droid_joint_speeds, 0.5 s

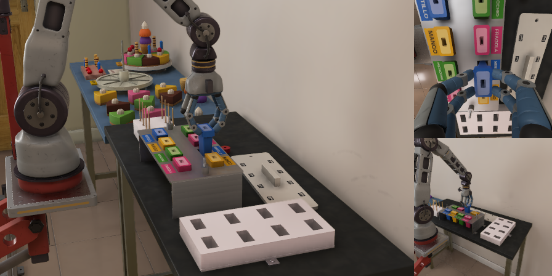R joints 8 9 127 0 44 -8, 677 -58 166, 1 0 -100, 100 0 1, 28, tips 18 -22 146, 18 23 146, -18 23 146, -18 -22 146. Torso joints 413. Camera 222 -1509 698, 28 89 -35, 95 -31 -1

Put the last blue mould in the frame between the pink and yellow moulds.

[0.00, 0.17, 0.09, 0.00, -0.25, 0.00, 0.89, 0.000, 0.000, 0.000, 0.000, 0.000, 0.000, 0.000, 0.000, 0.000, 0.000, 0.000, 0.000, 0.000]
